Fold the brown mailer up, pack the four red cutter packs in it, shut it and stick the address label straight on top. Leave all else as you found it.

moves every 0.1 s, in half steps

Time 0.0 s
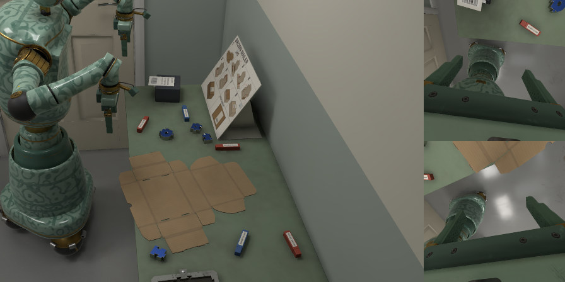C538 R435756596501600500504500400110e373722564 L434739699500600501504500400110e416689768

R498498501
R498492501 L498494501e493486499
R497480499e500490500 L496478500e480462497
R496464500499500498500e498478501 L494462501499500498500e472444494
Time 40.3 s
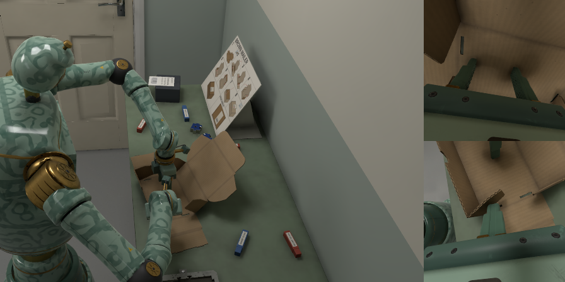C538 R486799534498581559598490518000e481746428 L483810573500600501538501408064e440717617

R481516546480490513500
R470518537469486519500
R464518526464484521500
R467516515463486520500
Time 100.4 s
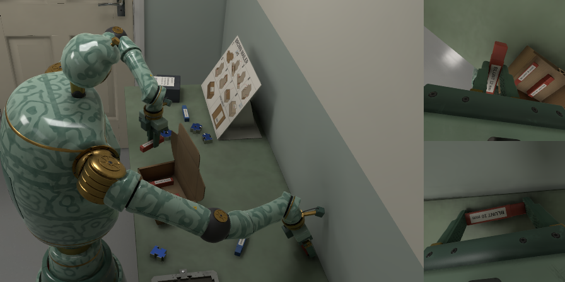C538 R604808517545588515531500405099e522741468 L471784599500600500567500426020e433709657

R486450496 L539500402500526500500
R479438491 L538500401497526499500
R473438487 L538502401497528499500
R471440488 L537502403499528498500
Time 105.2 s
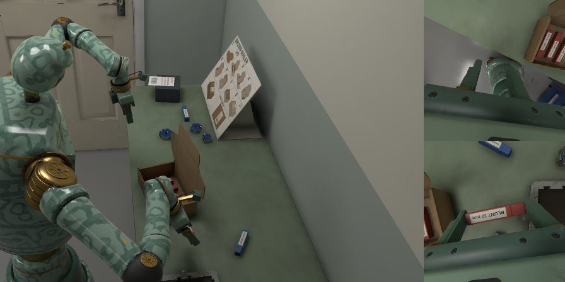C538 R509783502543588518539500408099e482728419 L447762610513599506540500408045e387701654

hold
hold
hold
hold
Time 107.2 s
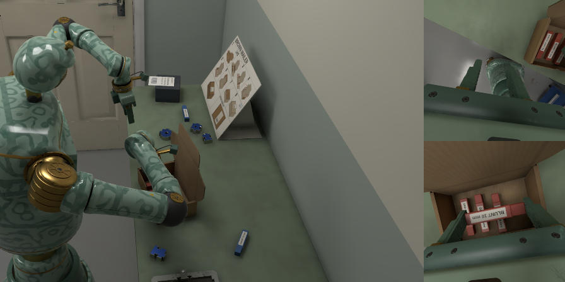C538 R487789559543588517538499408099e493742483 L448762610512599506540500408045e387701654

R488574524e477540517
R497562506e485530501
R499536498
R500516496
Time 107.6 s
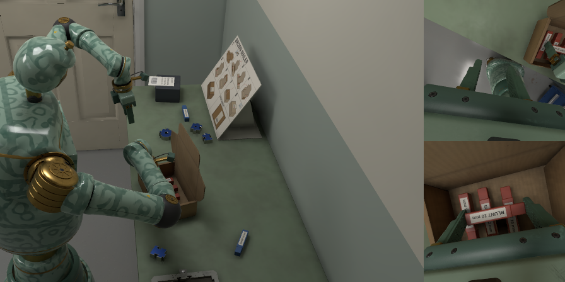C538 R486802562543588518539500408099e489748485 L448762610512599506540500408045e387701654

R501504497500500500510
R499502498500500500509
hold
hold
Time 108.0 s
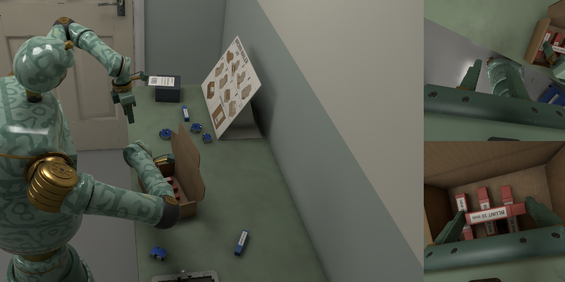C538 R486802562543588519539500408108e489748485 L448762610512599506540500408045e387701654

R501494497
R501454493
R502412483500500500491
R513410457
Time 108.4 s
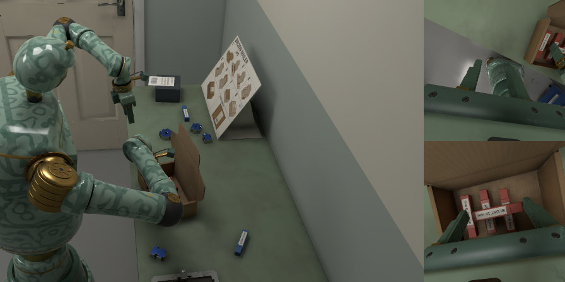C538 R486792561543588519539501408099e491744484 L448762610512599505540500408045e387701654

R525426432499500498489
R536442415
R543458407498498501489 L503498501501504497500
R549462408501484497500 L522500507499530485500
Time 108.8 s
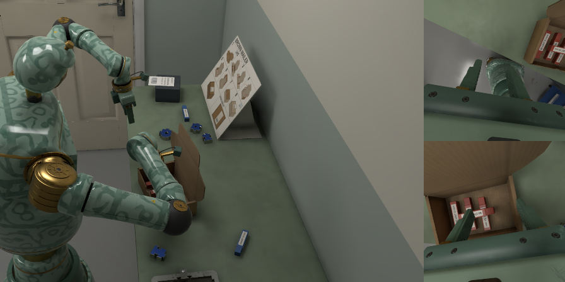C538 R493779543543588519540500408077e497735466 L448762610513599505538500408045e386701654

R550462415506466494493 L542500514496558471500
R549466431509446491500 L546500519496568463500
R549468447510430488494 L545498517498568462500
R545470458510424485500 L544498515497566465500
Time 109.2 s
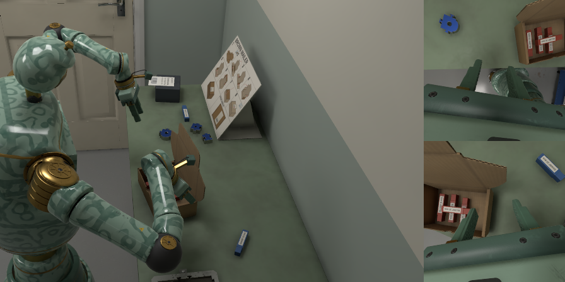C538 R504772528537584540572502431064e490732434 L458762613536593491491493401045e376709656

R542470464512426484494 L542496514497562465500
R539470466513428486500 L540496515497560465500
R536472465513430486500 L536496513497560468500
R539472466513430486495 L537496510494560467500
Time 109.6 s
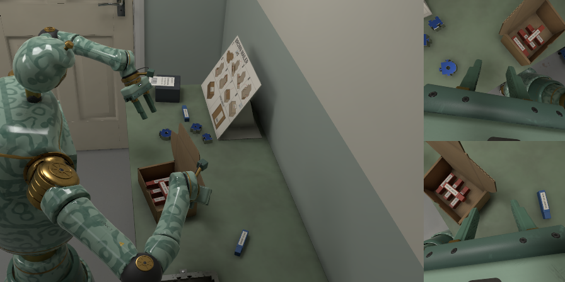C538 R513765520517576563597497478058e480726416 L466761616547582468445499416045e372713656

R549476476518430488500e495512498 L541494505490560464500
R555484493525436491500 L546490496485558463500
R560500532531464504500 L558480469468550465500
R564516566533492516505 L567468446451540472500
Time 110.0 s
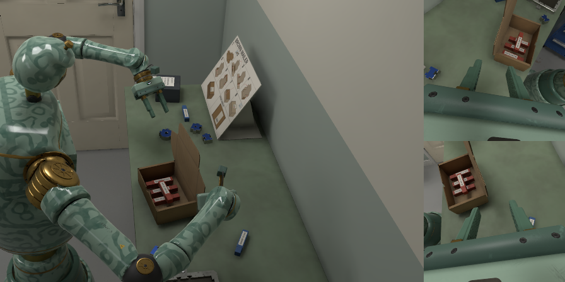C538 R525762519491562578598492518053e483731421 L477759614546562436416506446045e380719655

R560524575528506519500 L562464438444528480500e582564479
R550522569525510518500 L555464437445520486500e573584468
R537514553519510515500 L539470450457514491500e558590460
R518508529511506508500 L518484475476506497500e529556473
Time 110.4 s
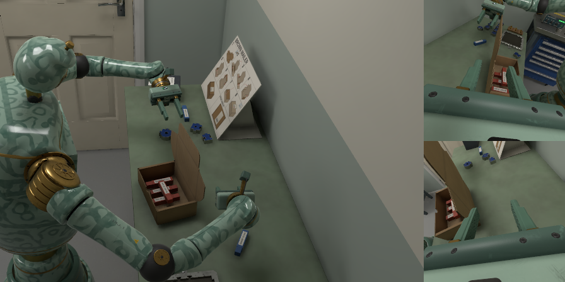C538 R537767533488544589599503512058e488741437 L489752601537528411408498461045e397736648

R503502510503502501500 L502494492
L496498497499500498500
hold
hold
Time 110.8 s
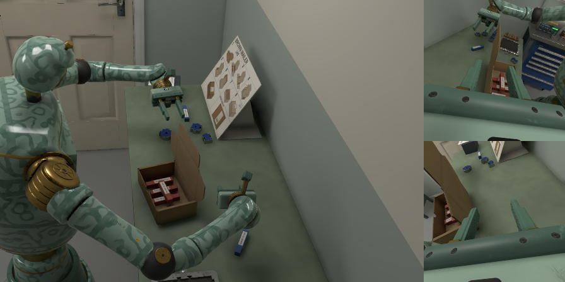C538 R538767534488543589599503512058e488742438 L489751600537524410408497461045e397738647

hold
hold
L499498498
L499498498
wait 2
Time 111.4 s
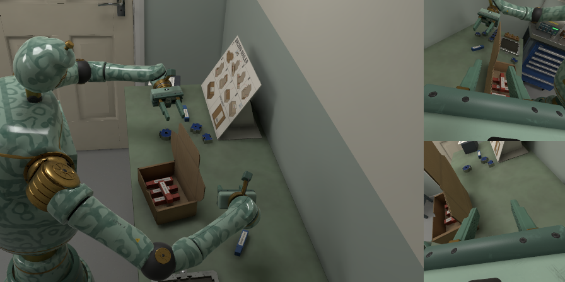C538 R538767534488543589599503512058e488742438 L490751600537524410408497461045e397738647

L508502464501500497496e510522488
L520506426503500496488e522546473
L527508415503500496500e530554463
L526506425501500497486e531538468
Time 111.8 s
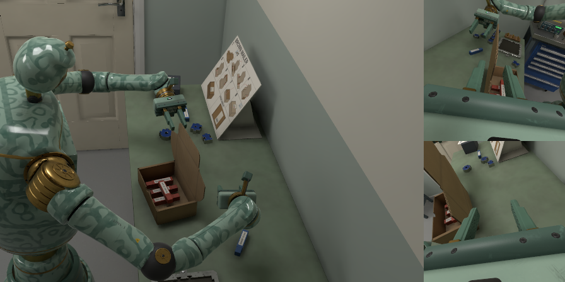C538 R538767534488543589599503512058e488742438 L494753585537524411408500461021e401746642

L514502454
L503500485500498500480
hold
L497500499503500494500
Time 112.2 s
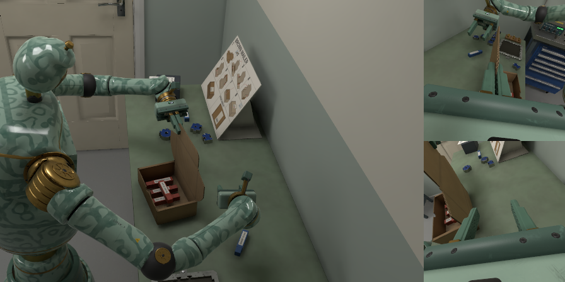C538 R538767534488543589599503512058e489742438 L495753581538524411408500461002e404748640

L488502495515500465500
L477506492529500435500
L472510490535500420500
L475514491536498415500
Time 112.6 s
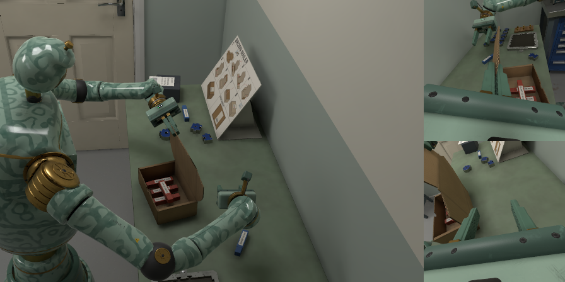C538 R537767534488543589599503512058e488742438 L491754580549521416421551467002e396755639

L477518492535498416500
R494498501 L480520492535500416500e451560458
R463492504503496494500 L486520494536500415500e461562448
R433488506507492487500 L488518495535500416500e470566435
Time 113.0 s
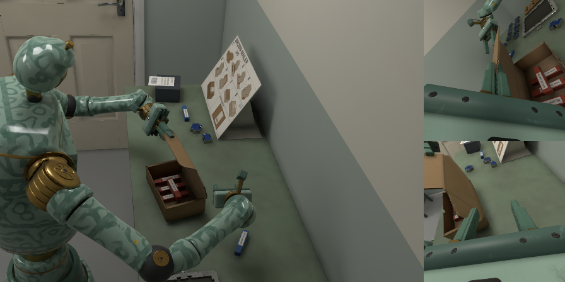C538 R532766535488542590599500514058e487742436 L487759578558509419468594488002e386768631

R431498503504484491500 L491520496535498416500e480564424
R444510500501478497500 L497520499534498414500e492556421
R451520501500472500500 L503522501535498416500e509552414
R449522502500470500500 L505518502532496420500e523548399
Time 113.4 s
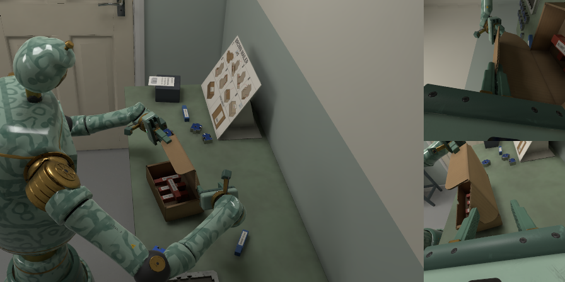C538 R520769535474542587595496530058e485744433 L486764578558494419530594514002e384780614

R451514510500478500500 L504508500518496449500e522530427
R451506519498486501500 L501500497501496486500e509512466
R452502530 L499490498486498525500e495502498
R458498536500498500490 L499482498474498554500
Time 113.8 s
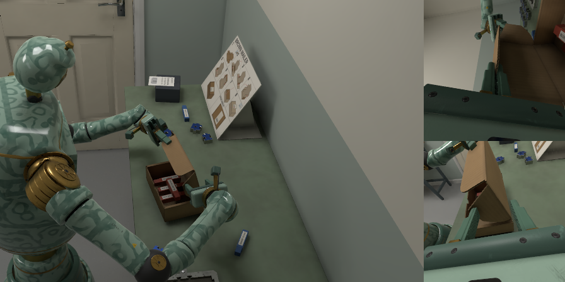C538 R510770540466542584592497539058e485746435 L486763578558494419528595513002e386783607

R468498537 L499478498469498566500
R478500539500500500475 L499478498468498567500
R488496538 L499478498468502567500
R495494534500500500485 L501480497470502563500
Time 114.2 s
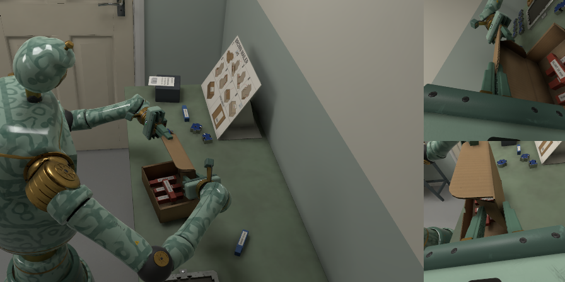C538 R506770548466542584592497539020e486747440 L486759578559507420476597491002e384777619

R500490530 L499488498482502539500
R499486523500502500491
R497488511 L498498496
R494492506502500499500
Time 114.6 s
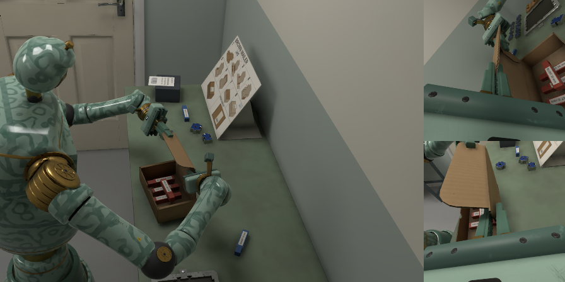C538 R506768552467543584592497538008e488747443 L486758579559510420466593486002e385773624

hold
hold
hold
L501500493495502507528
L499498498491502514533
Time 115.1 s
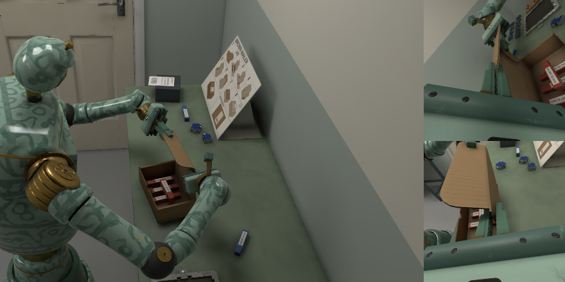C538 R506768552467543584592496539008e488747443 L486758578559510420463592485013e385773624

L486494530491500516500
L473492564489500522506
L479496579485496535500
L495502584480490547507
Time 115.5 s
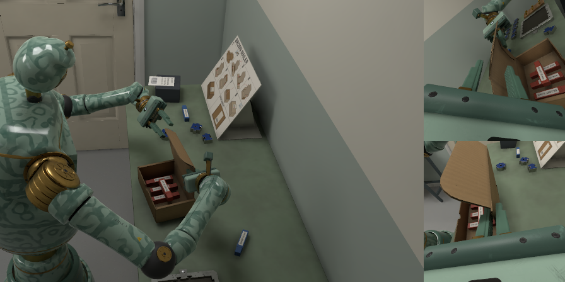C538 R506768552466542584592496539007e488747443 L483757590558514420447581476041e382767632

L508510584475486556500
L518514581475484563506
L532518569476480565500
L547526554477476567504
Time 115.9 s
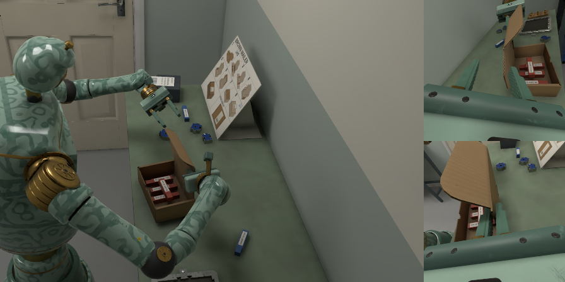C538 R506768552466542584592496539007e488747443 L487760607559527424422543455054e385756641

L562536535477472564500
L565536520481472558500
L541522510489482535500
L513506502
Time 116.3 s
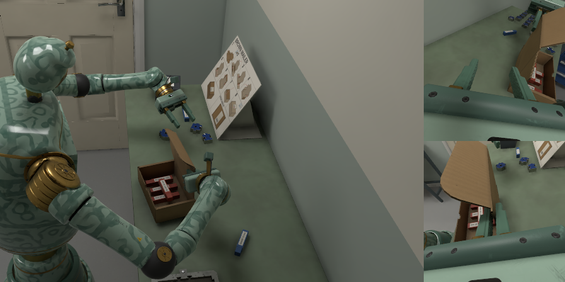C538 R506768552466542584592496539007e488747443 L499767613558541430422504437058e396750642

hold
hold
hold
hold
